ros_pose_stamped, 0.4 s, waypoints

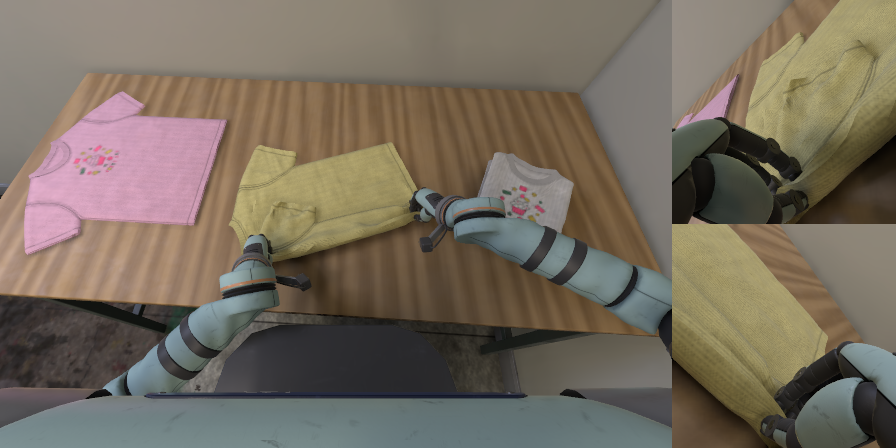R 431 -182 19, 10 3 -99, 95 30 10, 0, tips 14 37 102, 17 49 105, 3 47 104. L 326 146 19, 10 3 -99, -94 -31 -11, 0, tips 15 -38 102, 23 -49 105, 3 -46 104. Base. Head 0 58. Camera 95 -1 609, 47 0 -88, 0 -100 0
right_pose: {position: {x: 0.4306, y: -0.1821, z: 0.0191}, orientation: {x: 0.589, y: 0.807, z: 0.042, w: 0.029}}
right_gripper: {position: 0.0000}
right_thumb: {thumb_x: 0.0141, thumb_y: 0.0374, thumb_z: 0.1022}
right_index: {index_x: 0.0167, index_y: 0.0493, index_z: 0.1053}
right_middle: {middle_x: 0.0025, middle_y: 0.0465, middle_z: 0.1044}
left_pose: {position: {x: 0.3262, y: 0.1456, z: 0.0192}, orientation: {x: -0.808, y: 0.586, z: -0.032, w: 0.043}}
left_gripper: {position: 0.0000}
left_thumb: {thumb_x: 0.0152, thumb_y: -0.0376, thumb_z: 0.1022}
left_index: {index_x: 0.0231, index_y: -0.0487, index_z: 0.1053}
left_middle: {middle_x: 0.0032, middle_y: -0.0463, middle_z: 0.1042}
base: {forward: 0.0000, left: 0.0000, turn_left: 0.000}
head: {pan: 0.000, tilt: 1.011}

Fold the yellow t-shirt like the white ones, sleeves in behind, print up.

right_pose: {position: {x: 0.4296, y: -0.1823, z: 0.0190}, orientation: {x: 0.585, y: 0.809, z: 0.043, w: 0.028}}
right_thumb: {thumb_x: 0.0162, thumb_y: 0.0582, thumb_z: 0.0912}
right_index: {index_x: 0.0166, index_y: 0.0311, index_z: 0.0972}
right_middle: {middle_x: 0.0035, middle_y: 0.0388, middle_z: 0.1007}
left_pose: {position: {x: 0.3207, y: 0.1442, z: 0.0189}, orientation: {x: -0.812, y: 0.581, z: -0.032, w: 0.043}}
left_thumb: {thumb_x: 0.0168, thumb_y: -0.0581, thumb_z: 0.0913}
left_index: {index_x: 0.0169, index_y: -0.0320, index_z: 0.0974}
left_middle: {middle_x: 0.0038, middle_y: -0.0390, middle_z: 0.1004}
